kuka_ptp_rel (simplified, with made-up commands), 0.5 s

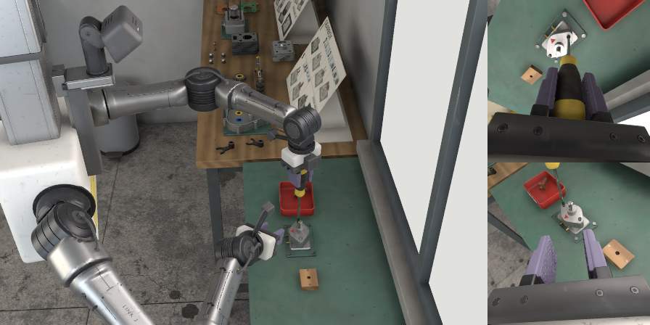R joints 45 54 -60 125 37 -36 -150, 509 -135 158, 64 64 -43, 71 -71 1, 36. L joints 90 8 -87 63 89 -93 -10, 623 2 206, -1 0 -100, 91 41 -1, 29. Torso joints 360. Base. Camera 249 -1225 1280, 14 77 -62, 98 -21 -4

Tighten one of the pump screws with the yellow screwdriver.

R: PTP_REL {A1 0.06, A2 0.02, A3 0.00, A4 -0.01, A5 0.07, A6 -0.01, A7 -0.03}
L: PTP_REL {A1 -0.37, A2 -0.16, A3 0.74, A4 -0.01, A5 -0.56, A6 -0.39, A7 -44.56}
L: GRIP(0.1)
